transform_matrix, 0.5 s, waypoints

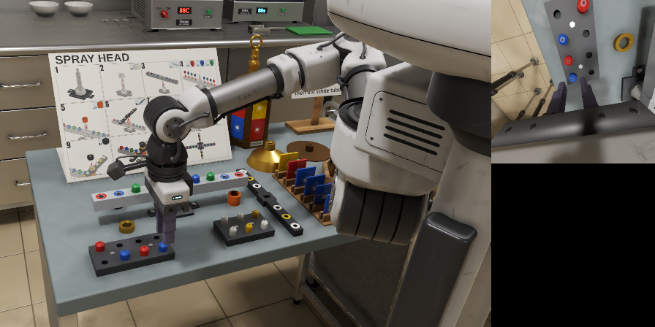R 604 28 57, 0 1 -100, 93 -37 -1, 26. Base. Camera 45 507 590, 56 -69 -46, -75 -66 9
matrix: 0.374 0.928 -0.004 0.604 0.928 -0.374 0.007 0.028 0.005 -0.006 -1.000 0.057; gripper: 0.026
base: 0.000 0.000 0.000

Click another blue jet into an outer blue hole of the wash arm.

matrix: 0.373 0.928 -0.005 0.606 0.928 -0.373 0.007 0.031 0.004 -0.007 -1.000 0.030
